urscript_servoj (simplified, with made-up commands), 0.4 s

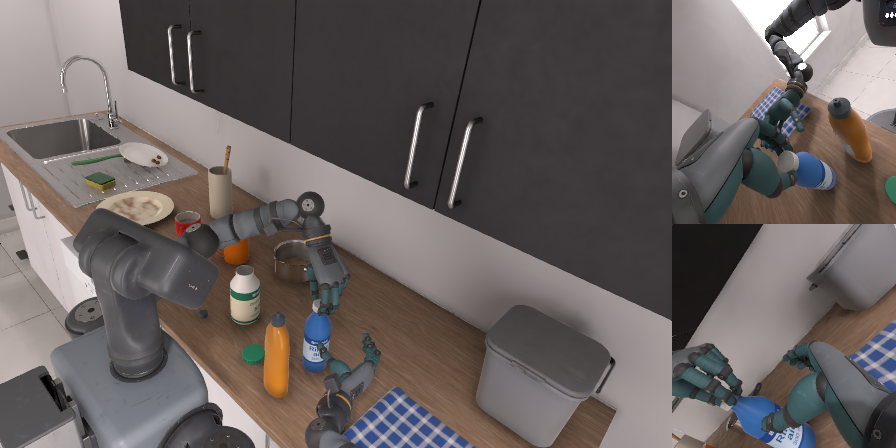R joints 79 65 -110 136 -38 -53 -160, 455 -76 141, 49 87 -2, 87 -49 0, 90, tips 15 -5 124, 21 99 126, 4 99 125, -12 100 122, -28 99 105. L joints 99 19 -72 62 120 -92 -55, 462 9 191, -1 0 -100, 28 96 0, 25, tips 15 -24 124, 24 -63 125, 7 -64 125, -10 -43 56, -22 -42 51. Torso joints 706. Camera -140 -519 872, 66 56 -51, 68 -73 9
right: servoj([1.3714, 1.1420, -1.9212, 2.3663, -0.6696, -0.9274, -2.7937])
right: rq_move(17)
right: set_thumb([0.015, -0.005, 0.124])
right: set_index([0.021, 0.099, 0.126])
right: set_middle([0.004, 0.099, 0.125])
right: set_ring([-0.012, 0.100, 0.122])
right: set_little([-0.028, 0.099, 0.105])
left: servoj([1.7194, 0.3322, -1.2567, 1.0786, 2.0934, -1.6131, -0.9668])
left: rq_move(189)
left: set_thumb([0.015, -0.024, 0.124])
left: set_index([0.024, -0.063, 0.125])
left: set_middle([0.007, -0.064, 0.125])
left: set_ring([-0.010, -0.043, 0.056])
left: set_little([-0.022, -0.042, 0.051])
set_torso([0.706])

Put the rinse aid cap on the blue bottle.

right: servoj([1.3718, 1.1440, -1.9216, 2.3720, -0.6686, -0.9297, -2.7964])
right: rq_move(19)
right: set_thumb([0.015, -0.005, 0.125])
right: set_middle([0.004, 0.100, 0.125])
right: set_ring([-0.013, 0.100, 0.122])
left: servoj([1.7541, 0.3506, -1.2460, 1.1054, 2.0817, -1.5946, -0.8553])
left: rq_move(228)
left: set_thumb([0.019, -0.056, 0.112])
left: set_index([0.021, -0.046, 0.119])
left: set_middle([0.006, -0.050, 0.120])
left: set_ring([-0.011, -0.043, 0.056])
